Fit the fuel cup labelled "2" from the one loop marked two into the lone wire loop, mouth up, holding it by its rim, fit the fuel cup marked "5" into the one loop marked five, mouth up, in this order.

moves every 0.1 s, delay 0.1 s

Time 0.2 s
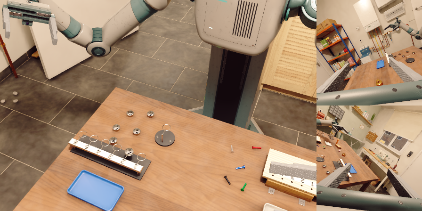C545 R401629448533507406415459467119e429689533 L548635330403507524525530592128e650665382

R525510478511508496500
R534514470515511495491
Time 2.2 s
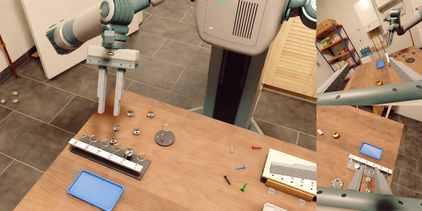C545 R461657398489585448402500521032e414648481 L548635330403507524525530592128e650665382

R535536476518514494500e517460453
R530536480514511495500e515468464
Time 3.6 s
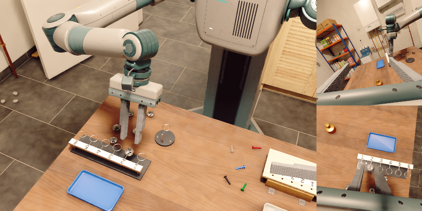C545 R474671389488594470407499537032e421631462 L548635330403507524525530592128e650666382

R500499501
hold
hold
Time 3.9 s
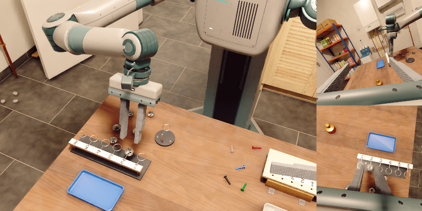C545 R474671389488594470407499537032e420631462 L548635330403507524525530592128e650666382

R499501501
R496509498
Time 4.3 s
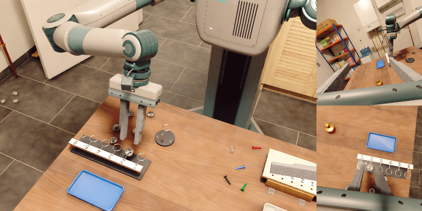C545 R474672388487594470407499537032e420631462 L548635330403507524525530592128e650666382

R494529496
R496526498
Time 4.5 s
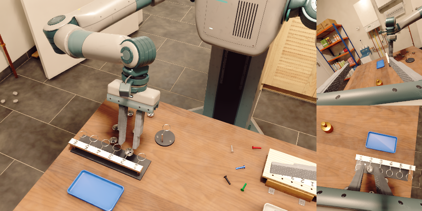C545 R472677387488594470407500537032e420634463 L548635330403507524525530592128e650666382

R498521499
R499514500
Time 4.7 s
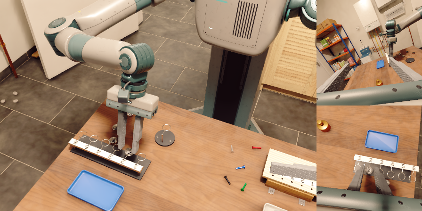C545 R472681387488594469407500537032e420636464 L548635330403507524525530592128e650666382

hold
R500503501500500500500
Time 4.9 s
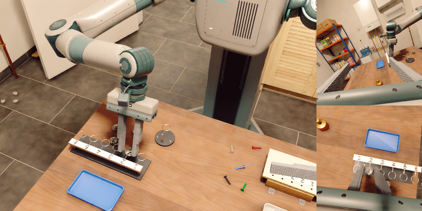C545 R472683387488594469407500537032e420638465 L548635330403507524525530592128e650666382

hold
hold
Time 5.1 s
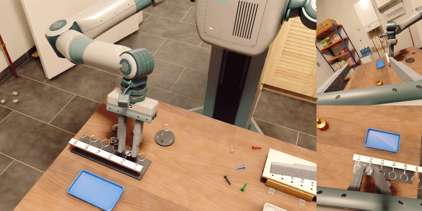C545 R472684387488594469407500537032e420638465 L548635330403507524525530592128e650666382

hold
hold
R500499501500500500488
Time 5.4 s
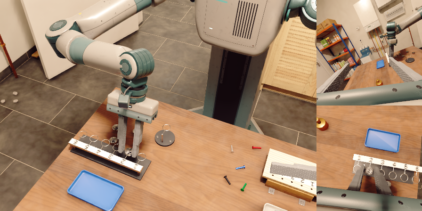C545 R472684387488594469407500537032e420639465 L548635330403507524525530592128e650666382

hold
hold
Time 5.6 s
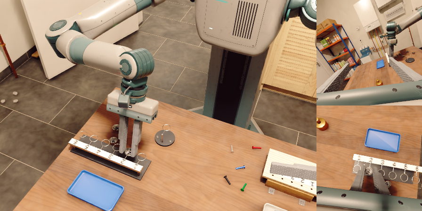C545 R472684387488594469407500537025e420639465 L548635330403507524525530592128e650666382

hold
R500495501500500500494
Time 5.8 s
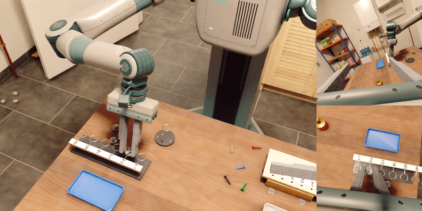C545 R472683387488594469407500538025e420638465 L548635330403507524525530592128e650666382

R500487501
R504477505500499500500
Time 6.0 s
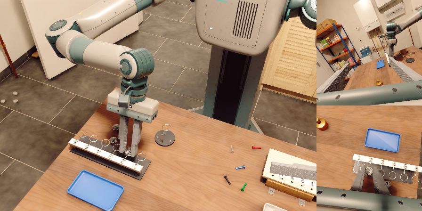C545 R472683387488594469407500537024e420638465 L548635330403507524525530592128e650666382

R512468512500497500500e499481495
R524469522500493500500e496470496
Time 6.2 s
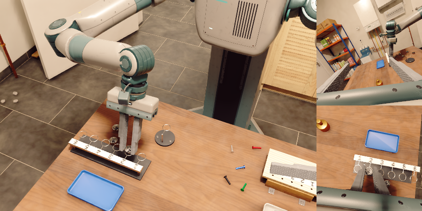C545 R472680387488594469407500537024e420637464 L548635330403507524525530592128e650666382

R537477532500488500500e496474497
R547488541500484500500e499483496
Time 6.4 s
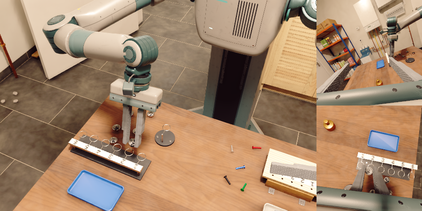C545 R476675390489594469406500534024e420633464 L548635330403507524525530592128e650665382

R553495546501482499500
R553501546501481499500
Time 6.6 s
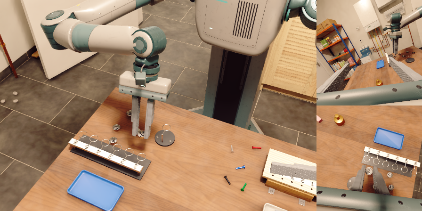C545 R483673396491594467403500526024e420629463 L549635330403507524525530592128e650666382

R549507542501483499500
R538514534501486500500
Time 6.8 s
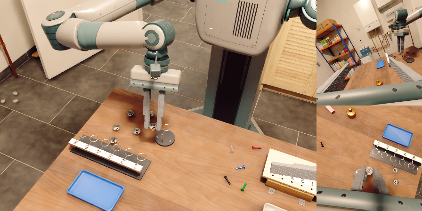C545 R491673403495594467401500516024e420629462 L548635330403507524525530592128e650666382

R525520523
R513519513
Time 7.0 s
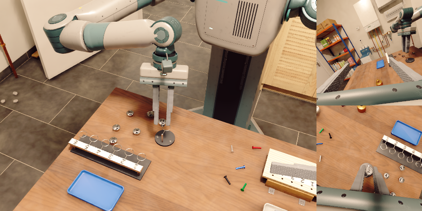C545 R497675408497594467400500509024e422631460 L549635330403507524525530592128e650666382

R505513506
hold
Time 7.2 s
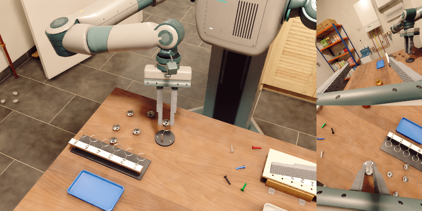C545 R499678410498594467400500507024e423633460 L548635330403507524525530592128e650666382

hold
hold
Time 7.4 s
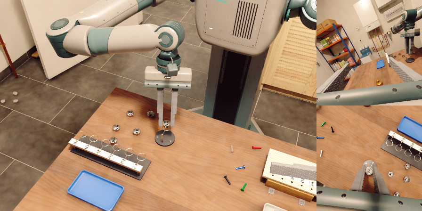C545 R499680410498595467400500506024e423634460 L548635330403507524525530592128e650666382

R500500501
hold
R500501501
R500502501
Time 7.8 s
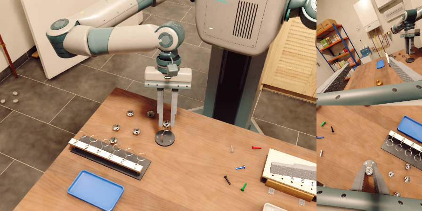C545 R499680410498595467400500506024e423635460 L548635330403507524525530592128e650666382

R500504501
R500506501
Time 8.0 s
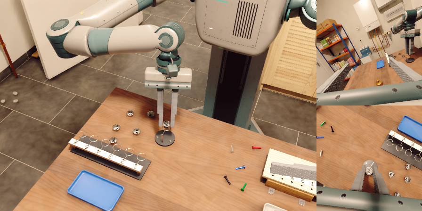C545 R499680410498595467400500506024e423635460 L548635330403507524525530592128e650666382

R500507501
R500508502
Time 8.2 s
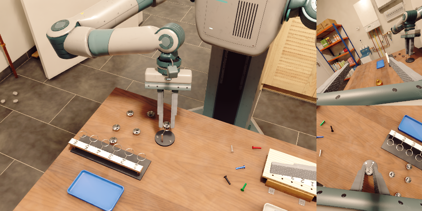C545 R499681410498595467400500506024e423635460 L548635330403507524525530592128e650666382

R500507502
R500505502
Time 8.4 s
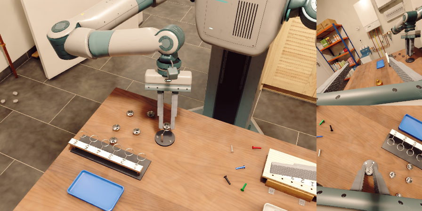C545 R499683410498595467400500506024e423636460 L548635330403507524525530592128e650666382

hold
hold
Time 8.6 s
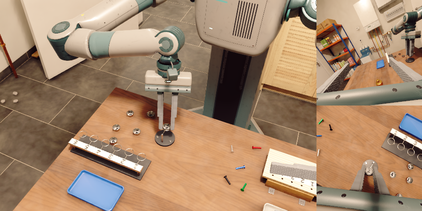C545 R499683410498594467400500507024e423637460 L548635330403507524525530592128e650666382

hold
R500501501500500499510
R500501501500500499508
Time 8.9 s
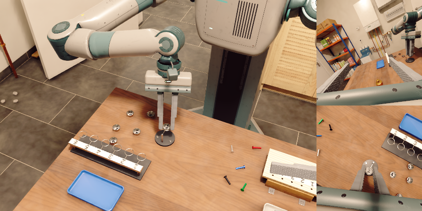C545 R499683410498594467400500507024e423637460 L548635330403507524525530592128e650666382

hold
hold
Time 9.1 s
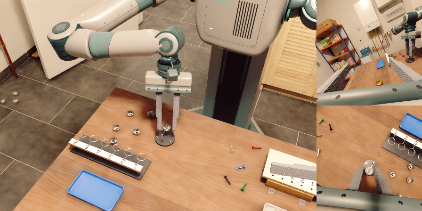C545 R499684410498594467400500507032e423638461 L549635330403507524525530592128e650666382

R500494502
R500486501
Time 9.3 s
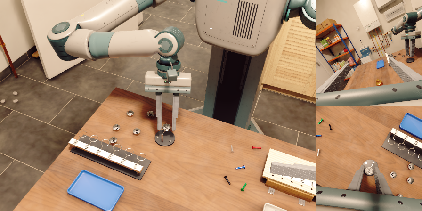C545 R499684410498594467400500507032e423638461 L548635330403507524525530592128e650666382

R495476501499501500500
R486467499499503500500
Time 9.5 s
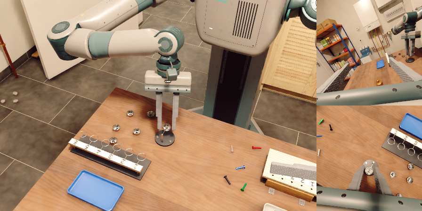C545 R499683410498595467400500507032e423637461 L548635330403507524525530592128e650666382

R472469498500507500500
R456481496500510500500
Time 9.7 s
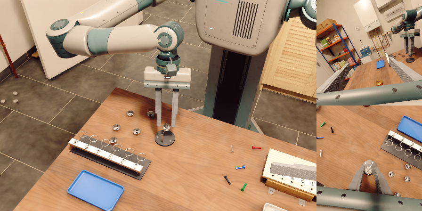C545 R498679410498594467400500507032e422634461 L549635330403507524525530592128e650666382

R443495495500513500500e474493538
R435506494499514500500
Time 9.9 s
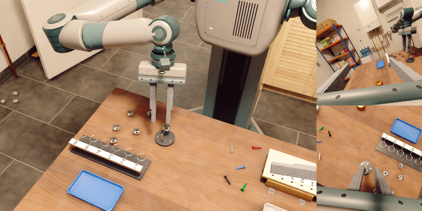C545 R493674409497594467401500512032e420631463 L549635330403507524525530592128e650666382

R432510494499515500500
R434512494499514501500
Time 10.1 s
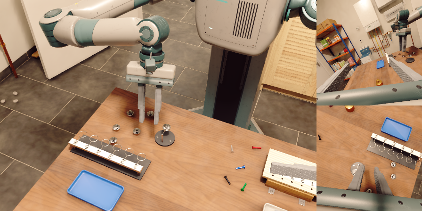C545 R484675408494594467402501519032e415631470 L548635330403507524525530592128e650665382

R439511495499513501500
R446510496499512501500
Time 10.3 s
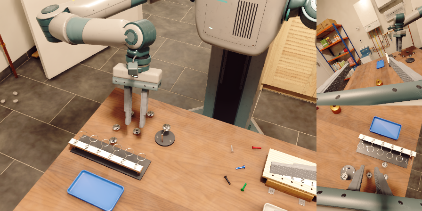C545 R473677407492594468404501526032e412631477 L548635330403507524525530592128e650665382

R459507497499509500500
R475504498
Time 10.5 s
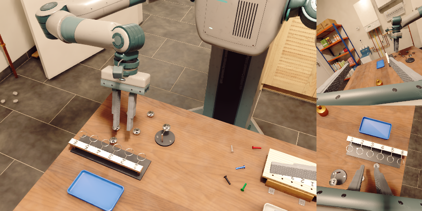C545 R465678406490594468405501533032e409632482 L548635330403507524525530592128e650665382

R488502500
hold
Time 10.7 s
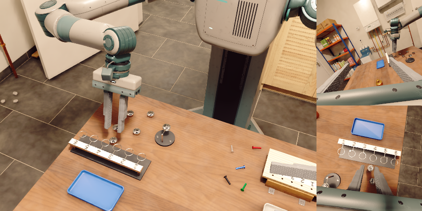C545 R459679405489594468407501536032e408632485 L548635330403507524525530592128e650665382

hold
hold
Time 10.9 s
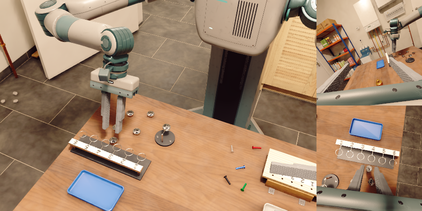C545 R458680405488594468407501537032e408633486 L548635330403507524525530592128e650665382

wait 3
R501499501
hold
hold
R500509498500500501500
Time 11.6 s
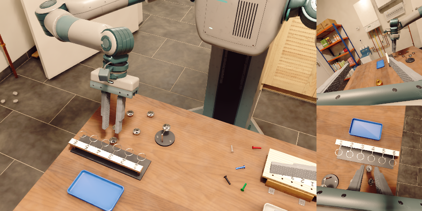C545 R458680405488594468407501537032e408633486 L548635330403507524525530592128e650665382

R499519496
R499527495500501501500
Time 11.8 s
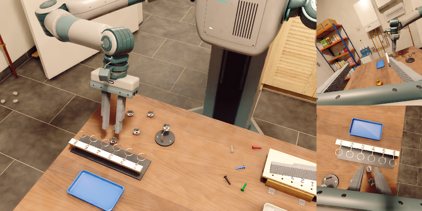C545 R458680405488594468407501537032e408633486 L548635330403507524525530592128e650665382

R498528496
R499524498
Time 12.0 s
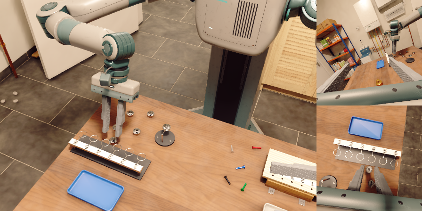C545 R458684404487594468407500537032e409635485 L548635330403507524525530592128e650665382

R499519500e502508501
R500513501
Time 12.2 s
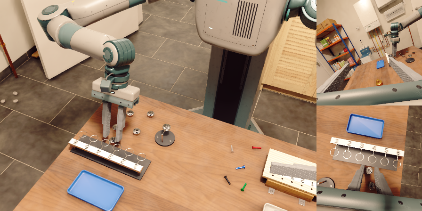C545 R458688403487594468407500538032e409637486 L548635330403507524525530592128e650665382

hold
hold
